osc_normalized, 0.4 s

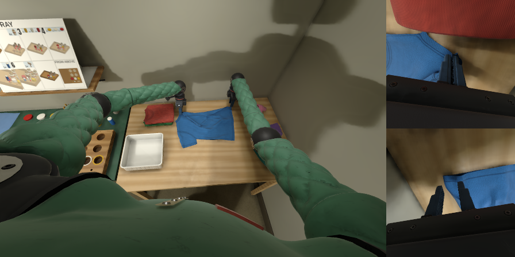R 957 -83 833, -7 -3 -100, -96 -28 7, 28. L 805 272 806, -23 -4 -97, 96 15 -24, 2. Base. Camera 138 20 1677, 53 12 -84, 23 -97 0

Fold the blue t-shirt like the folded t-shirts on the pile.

[-0.002, 0.001, 0.002, 0.000, 0.000, 0.000, 0.49, 0.006, 0.001, -0.017, 0.004, 0.011, -0.007, 1.00, 0.000, 0.000, 0.000]
